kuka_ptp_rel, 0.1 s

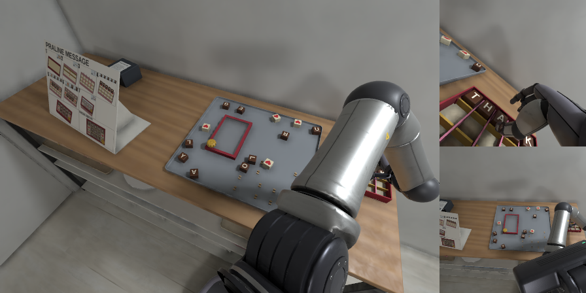R joints 148 71 -98 92 -51 72 62, 25 -664 855, 34 -20 -92, 32 -90 31, 26, tips 12 12 104, 12 67 105, 5 36 60, -8 34 53. Torso joints 760. Base. Head -46 52. Camera 102 -57 1426, 43 -44 -78, -72 -70 0

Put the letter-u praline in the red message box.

PTP_REL {A1 -0.28, A2 -1.11, A3 1.45, A4 -0.40, A5 -1.13, A6 -2.30, A7 0.34}
GRIP(27.3)
